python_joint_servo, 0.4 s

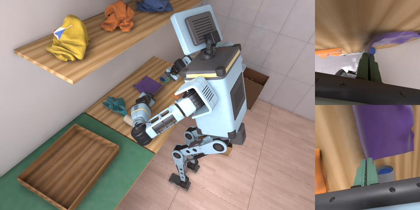R joints 65 44 -59 132 -144 93 159, 425 -166 70, 40 9 -91, 92 1 40, 2. L joints 67 49 -71 114 89 -28 116, 428 49 63, 17 -87 -47, 94 -1 34, 2. Torso joints 398. Base. Camera -139 1115 1149, 31 -65 -69, -85 -51 10
right.servo_j([1.135, 0.773, -1.036, 2.312, -2.515, 1.619, 2.772])
right.gripper.move(0.002)
left.servo_j([1.171, 0.852, -1.235, 1.985, 1.548, -0.485, 2.026])
left.gripper.move(0.002)
torso.move(0.398)
base.move(0.000, 0.000, 0.000)

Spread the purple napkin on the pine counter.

right.servo_j([1.046, 0.778, -1.107, 2.351, -2.613, 1.637, 2.835])
right.gripper.move(0.005)
left.servo_j([1.123, 0.863, -1.283, 2.077, 1.206, -0.534, 2.373])
left.gripper.move(0.001)
